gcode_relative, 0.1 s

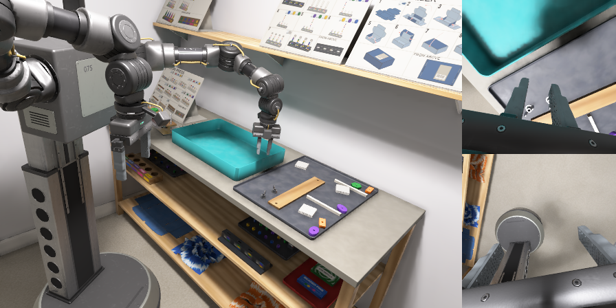R 420 -260 349, 0 0 -100, 13 -99 0, 110. L 595 401 140, 0 0 -100, 94 35 0, 31. Base. Camera 840 -840 733, -27 86 -44, 94 34 9

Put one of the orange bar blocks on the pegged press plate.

T2 G91 G1 X15.1 Y-7.5 Z-17.9 A-0.1 B-0.2 C-0.6 S31.0
